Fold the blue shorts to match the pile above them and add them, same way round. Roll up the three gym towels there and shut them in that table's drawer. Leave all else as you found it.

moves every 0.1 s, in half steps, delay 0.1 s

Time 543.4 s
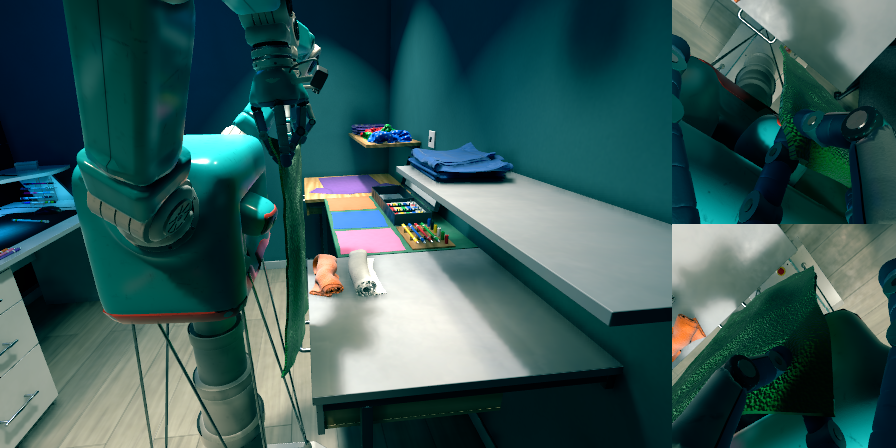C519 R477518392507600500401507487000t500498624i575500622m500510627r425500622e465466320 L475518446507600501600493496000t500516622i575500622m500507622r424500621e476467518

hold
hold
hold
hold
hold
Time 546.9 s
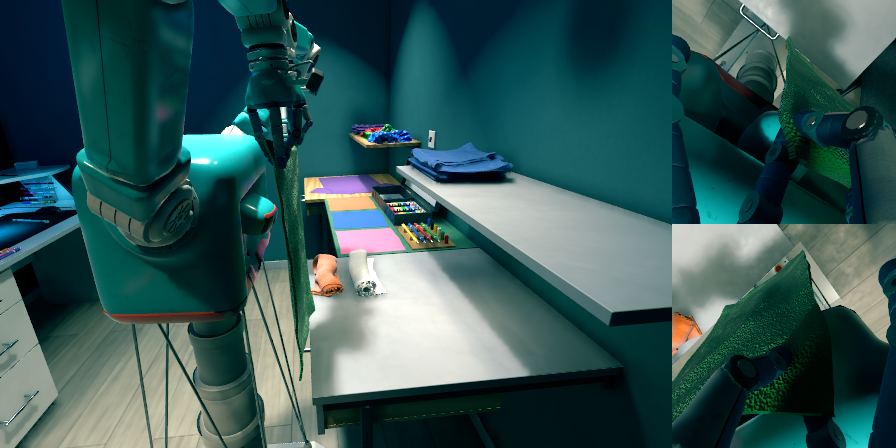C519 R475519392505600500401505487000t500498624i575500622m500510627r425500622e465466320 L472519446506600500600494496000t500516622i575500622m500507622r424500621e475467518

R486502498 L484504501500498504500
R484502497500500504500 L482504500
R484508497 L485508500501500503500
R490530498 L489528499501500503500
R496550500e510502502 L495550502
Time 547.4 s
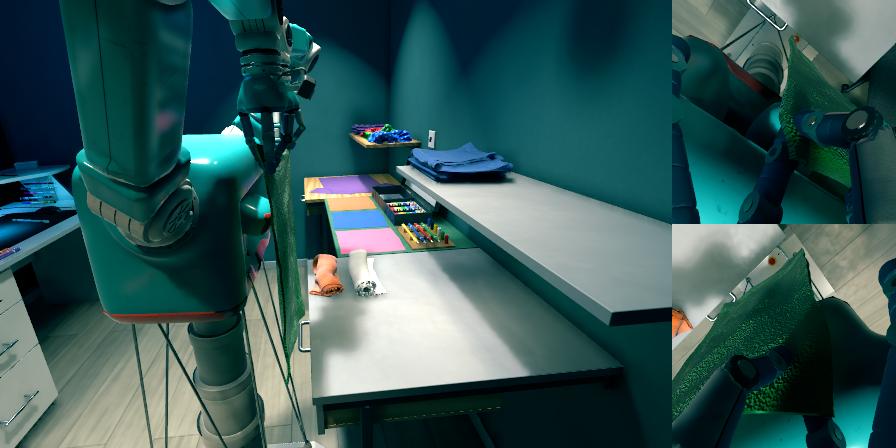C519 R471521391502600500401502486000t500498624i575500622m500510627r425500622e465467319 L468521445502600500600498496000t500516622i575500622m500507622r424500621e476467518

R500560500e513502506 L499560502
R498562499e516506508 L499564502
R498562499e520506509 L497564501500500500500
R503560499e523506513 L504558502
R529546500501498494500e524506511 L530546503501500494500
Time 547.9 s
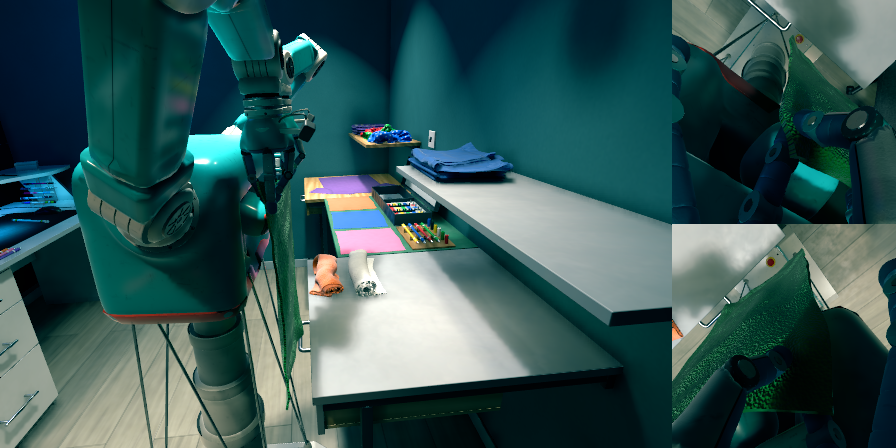C519 R471537391502600500401502487000t500498624i575500622m500510627r425500622e469468321 L468537445502600500600498497000t500516622i575500622m500507622r424500621e480470516

R556532502500498487500e523508507 L556532504502500486500
R567524503500500482500e523510508 L566526505501500483500
R569524504501500483500e523512508 L570524506501500483500
R570524502501500483500e523510508 L570524506501500483500
R570526502500500480500 L571526504500500480500
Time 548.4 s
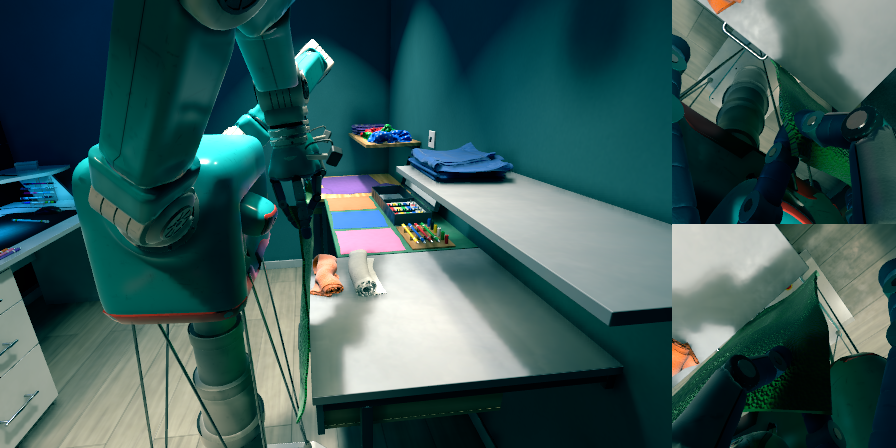C519 R485547392513599501402513486000t500498624i575500622m500510627r425500622e475470324 L482547446512599501599488496000t500516622i575500622m500507622r424500621e484474515

R570540502500500480500 L571540504500500480500
R569556504500500480500 L570556506503500479500
R572562503501500478500 L573564505503500479500t500475483
R572562503501500478500e543526527 L571564504501500478500
R569564504501500478500e544530529 L570564506501498478500
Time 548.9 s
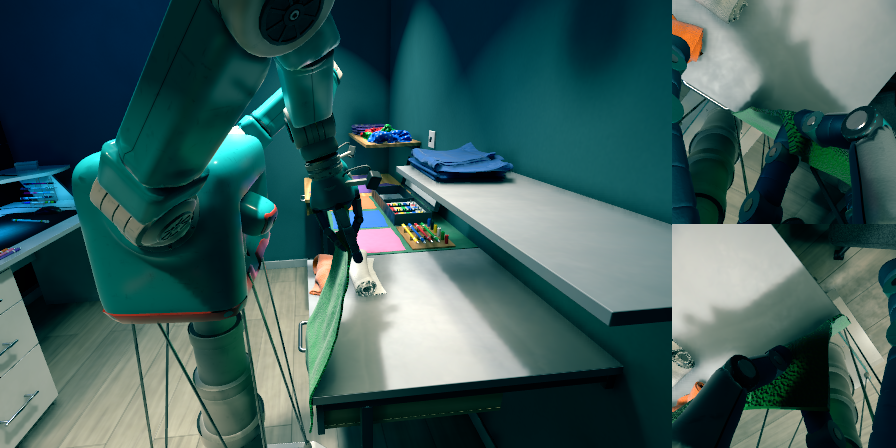C519 R505559393530595501406530486000t500498624i575500622m500510627r425500622e485475328 L502559447530596502595471496000t500516622i575500622m500507622r424500621e491480513

R567564503501500478500e547538526 L569564508501498478500e527534480
R563562503501500483500e546542524 L564562505500500480500e527536480
R556562502502500486500e545546521 L556562504500500485500e528542482
R553562500500500485500 L553562505501500487500
R553562500500500485500 L553562505502500486500
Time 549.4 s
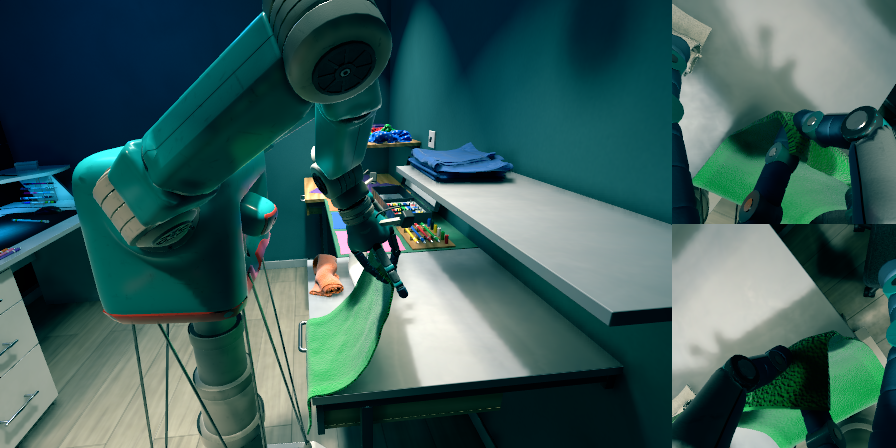C519 R523577394545589502412545487000t500498624i575500622m500509627r425500622e497485335 L520577448545589502589455496000t500516622i575500622m500507622r424500621e498490508

R553562500501500487500 L553562505502500486500
R552562502501500487500 L553562505502500486500
R552564502500500485500 L553564505500500485500e522556482
R555562501500500485500 L555564506500500487500e518554484
R561560502501500487500 L561560506501500487500e517556488
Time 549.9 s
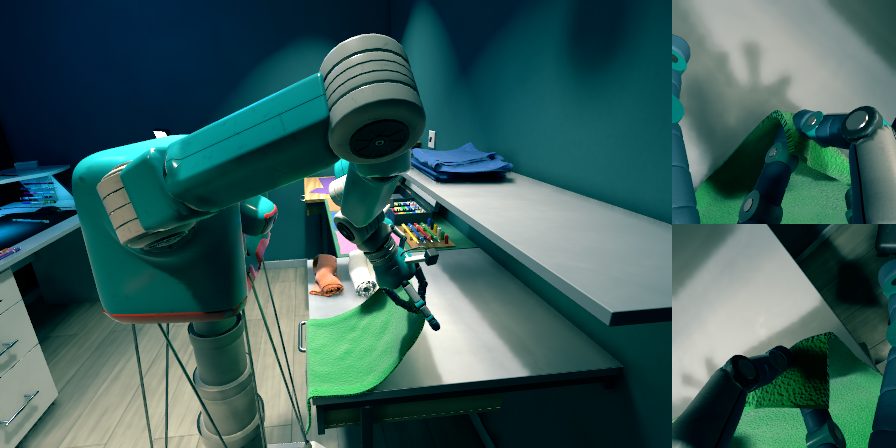C519 R538594395556583503418555487000t500498624i575500622m500509627r425500622e507501340 L535594449556583503583444495000t500516621i575500622m500507622r424500621e505505504

R567560503501500489500 L568560505501500489500e516562485
R570560502501500489500 L572560507501500489500e513560486
R572562503501500489500 L572560507501500489500
R572560503501500489500 L573560505501500489500
R572558503500500491500 L572558507501500489500
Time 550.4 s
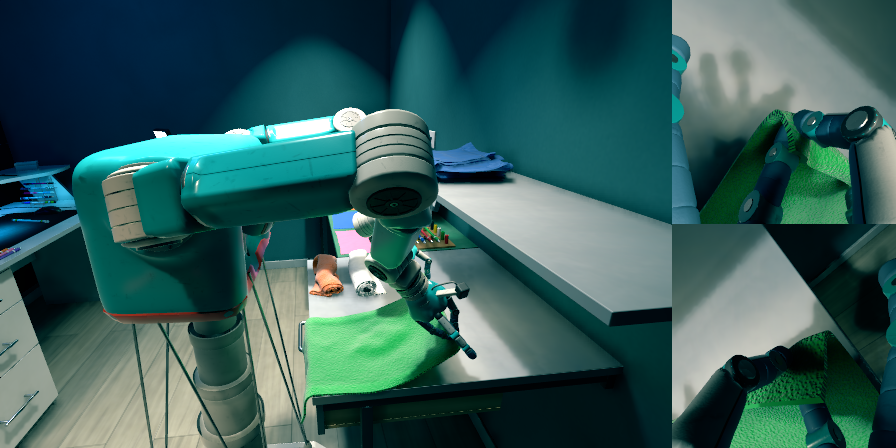C519 R556611396563577503424563488000t500498624i575500622m500509627r425500622e512518344 L553611449563577503578437495000t500516621i575500622m500507622r424500621e509520501

R574550502500500491500 L576550507502500490500e502560477
R577540501 L579540506502500492500e499552473
R579536502501500494500 L579534506501500494500e497554472
R573532503501500494500 L574530508501500494500e495554473
R546518501 L546518506
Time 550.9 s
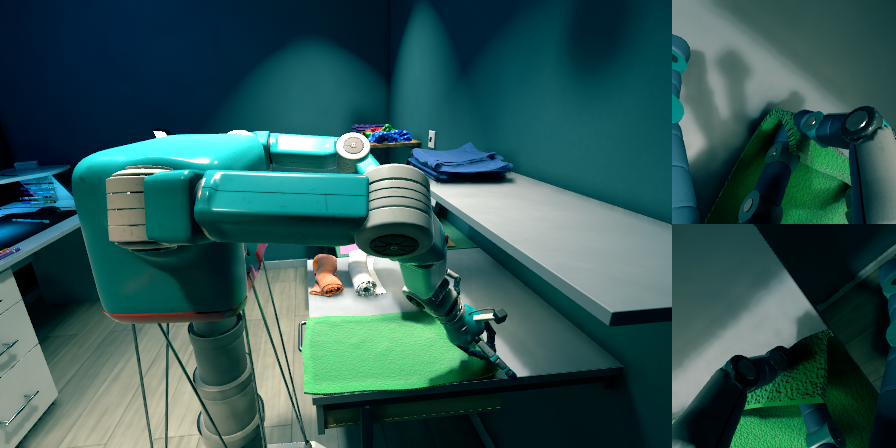C519 R577624397568573504428568488000t500498624i575500622m500509627r425500622e514533352 L574624450568573503573432495000t500516621i575500622m500507622r424500621e509536494

R516504499 L516502503
hold
L499496502
hold
hold
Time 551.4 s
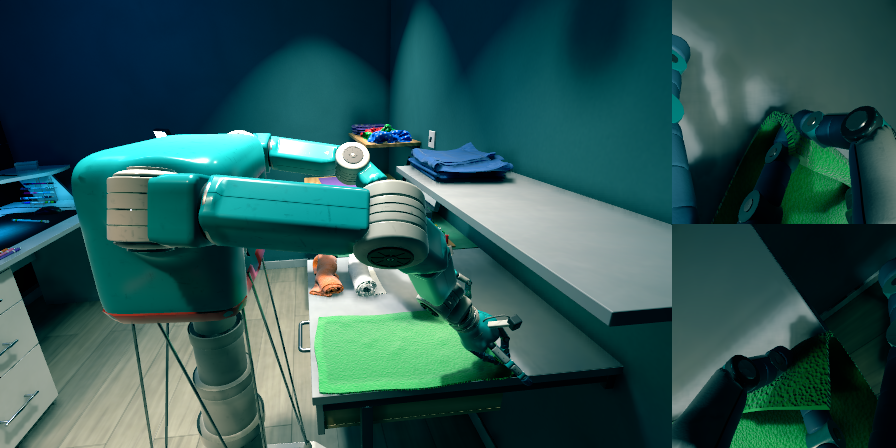C519 R583627397569572504429569488000t500498624i575500622m500509627r425500622e514538355 L580627451569572503572431495000t500516621i575500622m500507622r424500621e509541492

hold
hold
R505496504 L506498507
R511494510498498499500 L512498512500498500500
R514494513 L514496518
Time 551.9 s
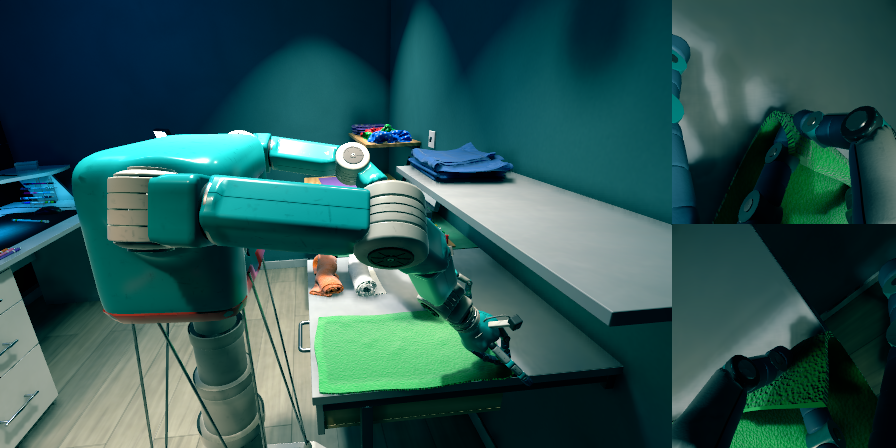C519 R584627397569572504429569488000t500498624i575500622m500509627r425500622e514538355 L581627451569572503572431495000t500516621i575500622m500507622r424500621e509541492

R515494511 L515496516
R507496508 L508496511
hold
hold
hold
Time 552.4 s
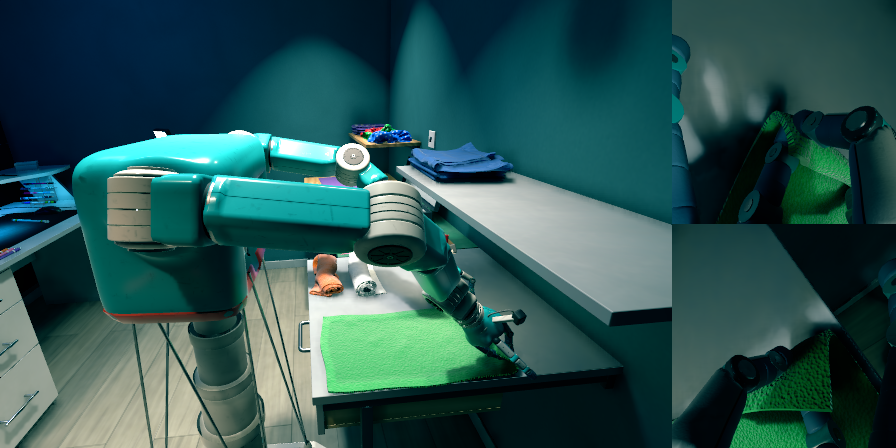C519 R587626400569572504429569487000t500498624i575500622m500509627r425500622e514539359 L584627454569572504572431495000t500516621i575500622m500507622r424500621e509542493

hold
R504498497501500498500t500527477i502500499m500457460r498500499 L505496503499500497500t500477485i502500499m500531468r498500499
R509500495502502496500t500510490i508500496m500475480r490500494 L511496505500500496500t500487493i510500495m500513487r491500496
R511500494t500490498i516500491m500501494r486500492 L511498505t500499500i514500492m500488499r485500491
R511500494t500483500m500511497r482500488 L513498506502498496500t500505502i516500490m500473502r486500491
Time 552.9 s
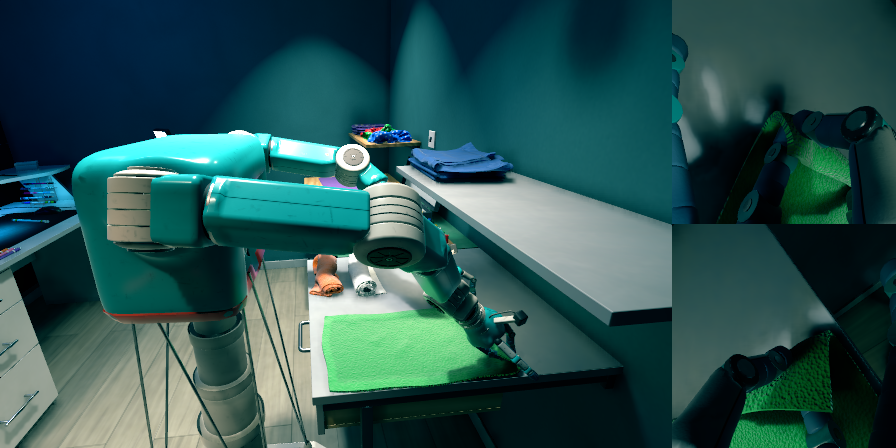C519 R588627400570571504430570487000t500498623i578500620m500509627r422500621e514540359 L585627454570571503571430495000t500516621i578500621m500507622r421500620e509542493

R515498496500500496500t500481501i511500493m500513497 L517496506502498496500i513500491m500472500r489500492
R519496502t500488501i508500494m500512500r492500494 L520496500500500496500t500505502m500478500r492500494
R522496504500500496500t500496500m500505500 L522496499500500496500t500502500m500491500r495500496
R523494502501500494500t500501500m500501501 L522494499501500494500m500499501
R522492504501500494500 L522492499i501500499
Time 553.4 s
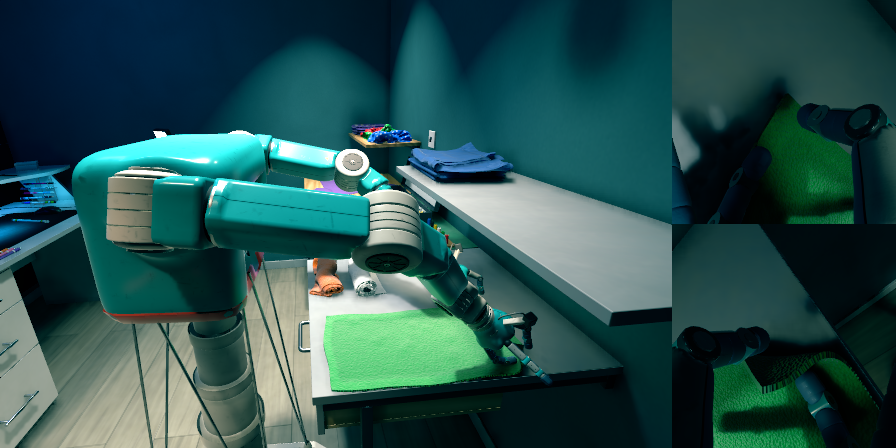C519 R593627399572569503432572488029t500478623i595500610m500521622r404500609e513543361 L590627455572569504569428495029t500521623i596500609m500478622r405500609e508546491

R522488504500500496500t500505498m500493498 L522488499500502496500
R522488501500500496500t500501500m500499500 L523486502501500494500t500499500
R520484500500500496500t500499501 L519482502501500494500
R504464500500500496500t500498501m500503501 L504464500500500496500
R491444500501500494500 L491446500500500496500e513446519
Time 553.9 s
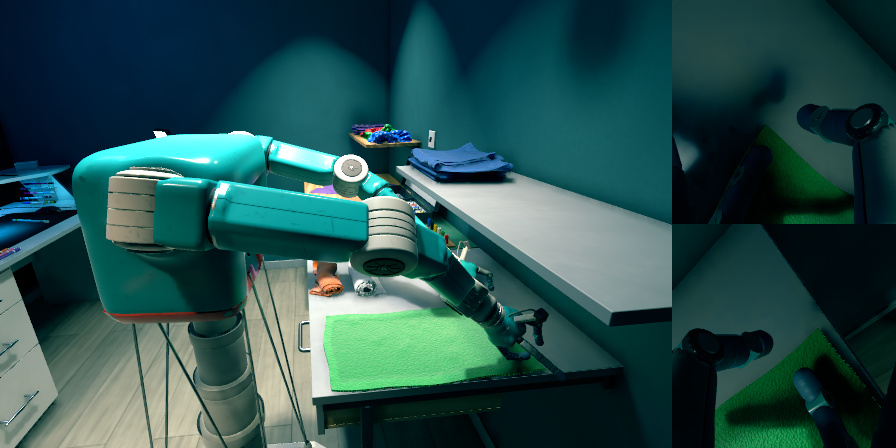C519 R599625399575566504435575488024t500481623i596500609m500518623r404500609e513545364 L597624456576565504565425495027t500520623i595500609m500480623r404500609e507548488

R489458499 L489458499
R494484499
hold
hold
hold
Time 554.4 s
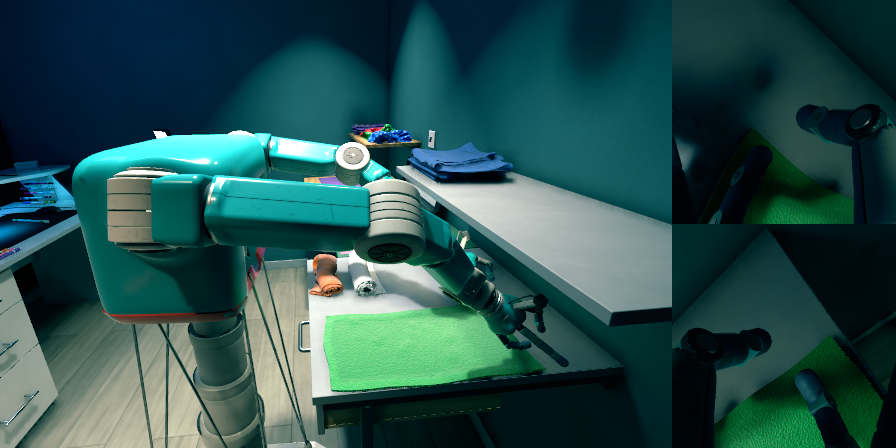C519 R598617400577564504437577488027t500480623i596500609m500520623r404500609e514538360 L596617456577564504564423495027t500520623i595500610m500480623r404500609e509541491

hold
R461488488499502506500e501464478 L463486489500502504500
R422476479499504511500e501434454 L426476479499502511500
R406466474501504512500 L412466476499504513500
R405472476500502513500 L412472476499504513500
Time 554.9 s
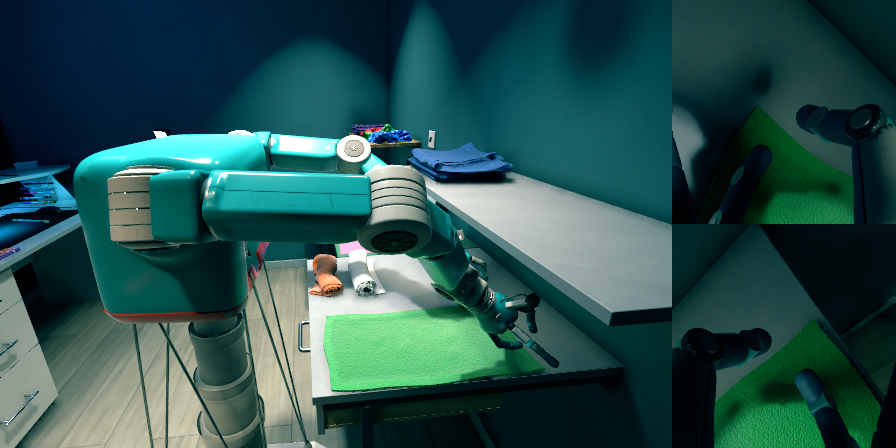C519 R590615397574567503434574489027t500480623i596500609m500520623r404500609e514531355 L588615453575567503567426494027t500520623i595500610m500480623r404500609e510534494

R409472477498504514500 L414472475500504513500e499446511
R409474477498504514500e497470483 L414474475500504513500e496450503
R409478482499500517500e488454470 L411478483500502518500e497456505
R408484488499498522500e489458477 L409486491501502522500e495464511
R410488495498498523500e490462484 L412490494501504522500e495468511
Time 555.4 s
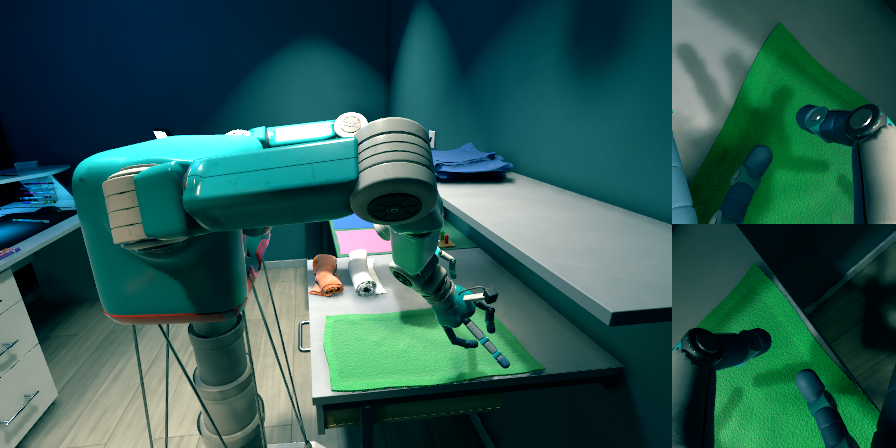C519 R565609391565576501424565490027t500480623i596500609m500520623r404500609e512517344 L564609447565576501576435492027t500520623i595500610m500480623r404500609e509520498

R410492495498496523500e490468489 L411492496502504523500e496472509
R410490493498496523500 L410490495502502523500e495472502
R410492493498498523500 L409490493502502523500
R410490495498498523500 L410490493501502522500
R410492495498498523500 L410492495501502522500
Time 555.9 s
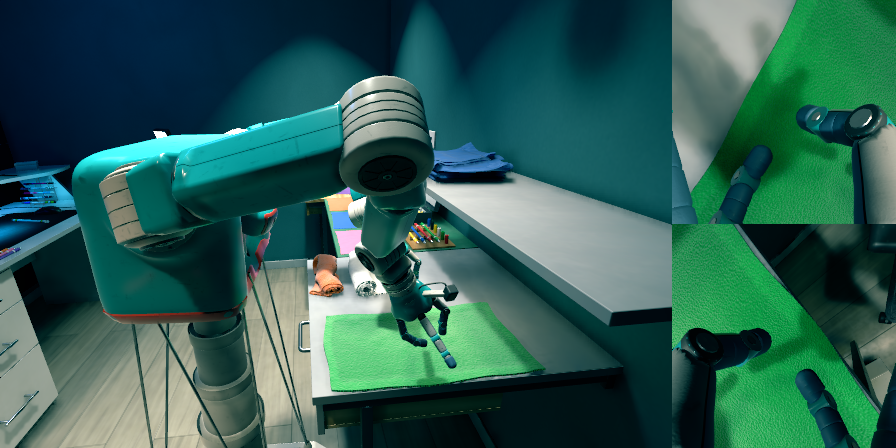C519 R540608390547588501412547487027t500480623i596500609m500520623r404500609e509508340 L539607446547588500588453488027t500520623i595500610m500480623r404500609e508512500

R406504498497496521500 L405502495501504522500e498492495
R398516501498496519500 L400516497501504521500e502502492
R395520504498496519500 L395522497502504519500e504514486
R396522505498496519500 L395522497502504519500e505520480
R397522503500496520500 L395522497500504520500e505524480
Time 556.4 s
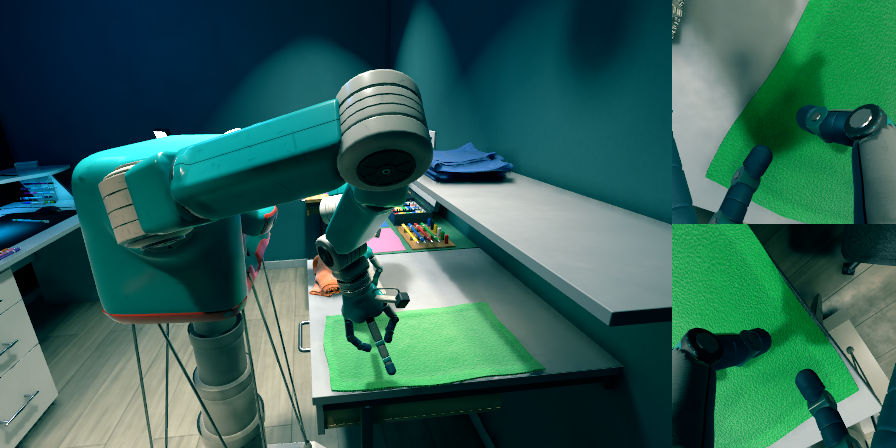C519 R513610390529596500406529483027t500480623i596500609m500520623r404500609e509508341 L512610445529596500595471485027t500520623i595500610m500480623r404500609e508512499

R400524502500496518500 L400526497500504518500
R421542503500496515500 L422542497500502513500
R446558503499498511500 L446556497499502511500
R473540501 L471540500
L491512500501500503500
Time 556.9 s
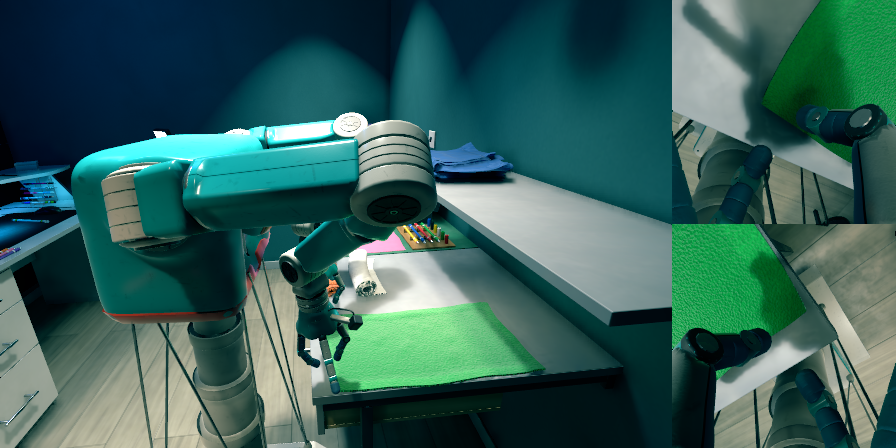C519 R489622390514599500403514480027t500480623i596500609m500520623r404500609e513521346 L489621444515599500597485482027t500520623i595500610m500480623r404500609e509523493

hold
hold
R500498500
hold
L500498500
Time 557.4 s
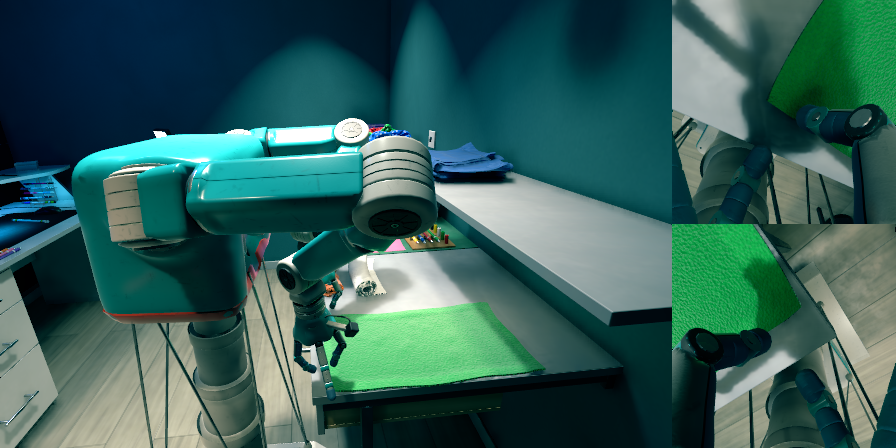C519 R489623390514599500403514480027t500480623i596500609m500520623r404500609e513523346 L488623444514599500597486482027t500520623i595500610m500480623r404500609e510525493

L502500501
hold
L499498502
hold
hold
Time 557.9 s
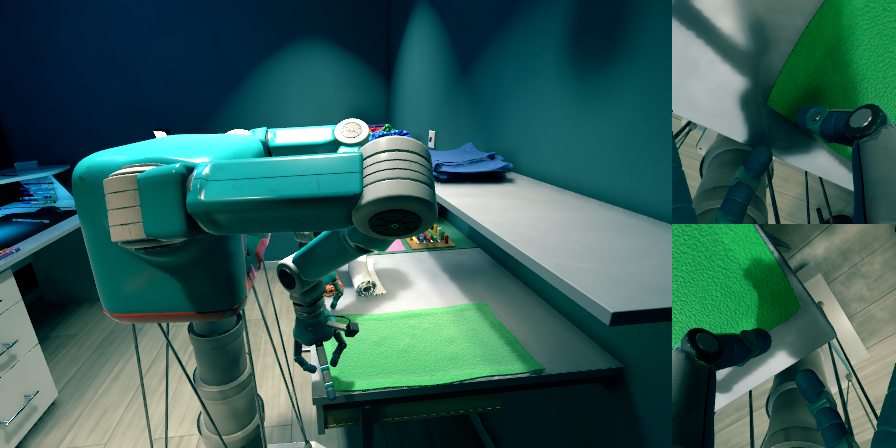C519 R489623390514599500403514480027t500480623i596500609m500520623r404500609e513523346 L488623444514599500597486482027t500520623i595500610m500480623r404500609e510525493

R509508500498492504500 L501508498499504502500e500502496
R519518498499484506500 L504518495500510504500
R521522497498480508500 L507522494501512507500
R520522496498480508500 L506522496501510507500
R513518500499488506500 L504518497499506506500
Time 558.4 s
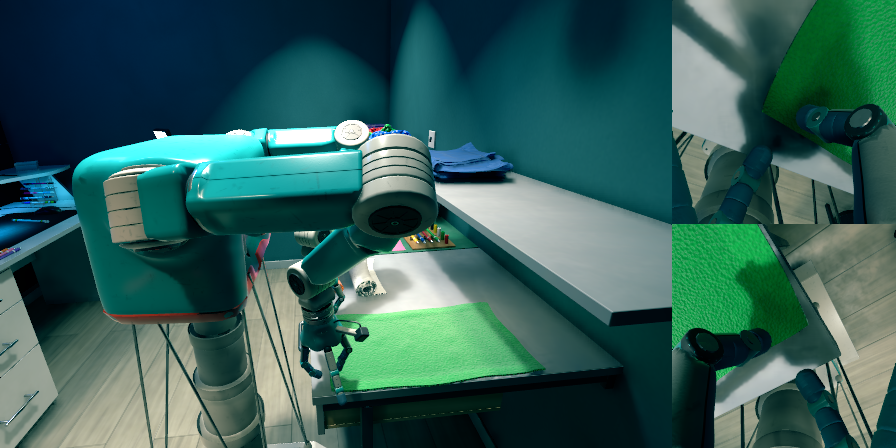C519 R492627390510600500405510470027t500480623i596500609m500520623r404500609e513523346 L489627444511599500597490476027t500520623i595500610m500480623r404500609e510527492

R504516500500496504500 L501514498500502504500
R501514498 L500514500500500504500
R500512500498500504500 L500512500500500504500
R500506500 L502506501
R500500500
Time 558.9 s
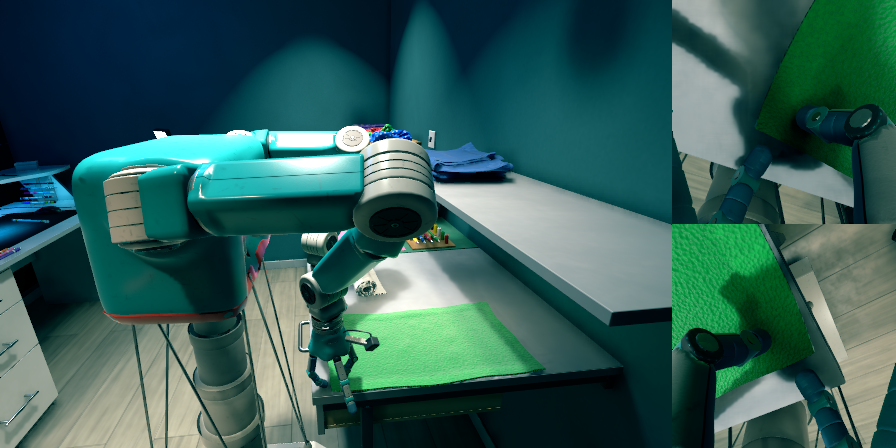C519 R494632390505600500407505465027t500480623i596500609m500520623r404500609e514524348 L490632443506600500596495474027t500520623i595500610m500480623r404500609e510530493

hold
Lt500501501
hold
Rt500499501
hold
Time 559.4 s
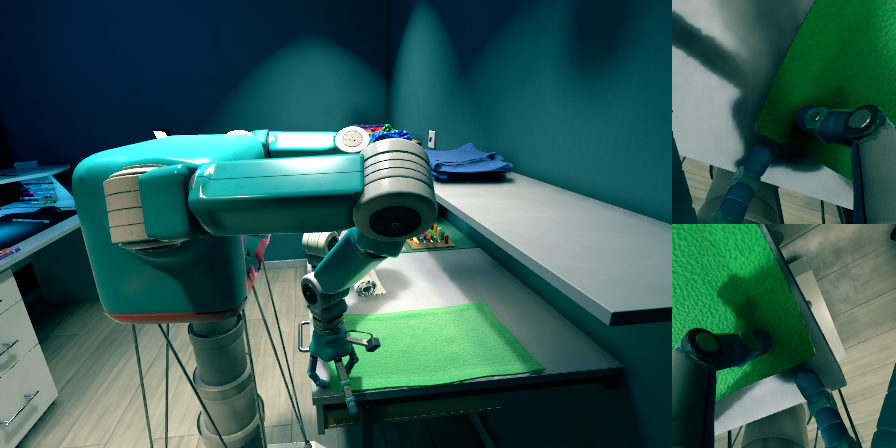C519 R494632390505600500407505465027t500480623i596500609m500520623r404500609e514524348 L490632443505600500596495474027t500520623i595500610m500480623r404500609e510531493

R497500501 L498500499t500502500
R498502499
Rt500498500 L500502500
hold
Lt500502501
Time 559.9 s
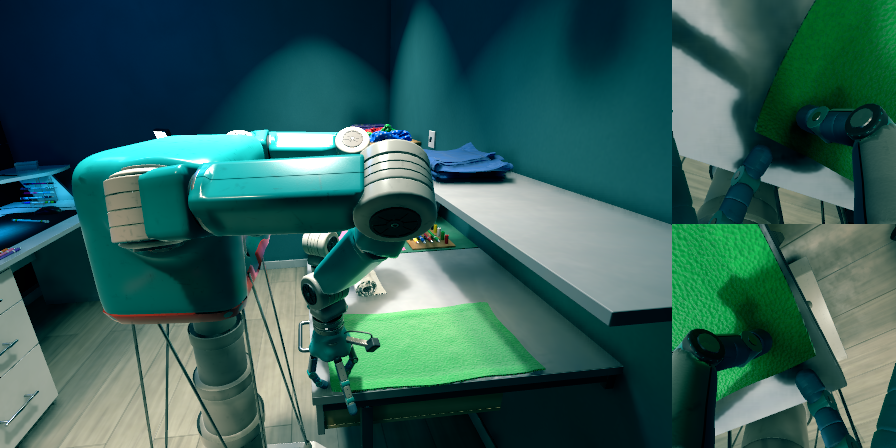C519 R494632390505600500407505465026t500480623i596500609m500520623r404500609e514525348 L490632443506600500596495474027t500520622i595500610m500480623r404500609e510531493

hold
Rt500498501
R500500500
Lt500502502
hold
